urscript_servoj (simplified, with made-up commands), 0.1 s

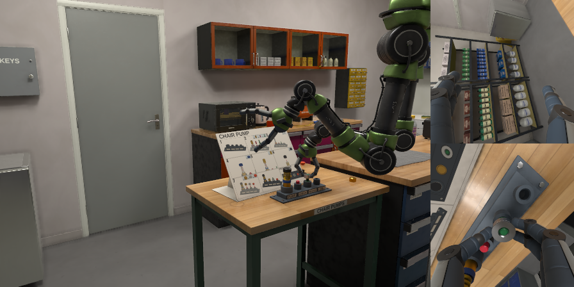R joints -28 -4 109 -8 -67 -167, 456 -37 94, -3 0 -100, -96 -27 3, 27, tips 0 -22 144, 12 23 146, -12 22 146. L joints 23 2 138 1 -110 0, 527 412 367, 87 36 -34, -31 -14 -94, 126, tips 0 75 145, 12 -74 147, -12 -74 147. Torso joints 814. Base. Camera -13 1423 537, 56 -81 -19, -82 -57 -2
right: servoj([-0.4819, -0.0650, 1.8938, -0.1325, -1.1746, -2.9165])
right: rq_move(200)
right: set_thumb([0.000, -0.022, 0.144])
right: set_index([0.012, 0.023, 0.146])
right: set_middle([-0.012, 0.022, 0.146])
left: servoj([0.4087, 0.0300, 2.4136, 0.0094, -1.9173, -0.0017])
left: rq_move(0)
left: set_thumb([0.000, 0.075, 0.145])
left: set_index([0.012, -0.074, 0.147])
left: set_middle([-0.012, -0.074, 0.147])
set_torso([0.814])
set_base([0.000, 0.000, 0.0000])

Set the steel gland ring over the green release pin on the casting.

right: servoj([-0.4834, -0.0684, 1.8764, -0.1349, -1.1533, -2.9118])
right: rq_move(230)
right: set_thumb([0.000, -0.002, 0.137])
right: set_index([0.012, 0.004, 0.140])
right: set_middle([-0.012, 0.005, 0.140])
set_base([0.000, 0.000, -0.0002])
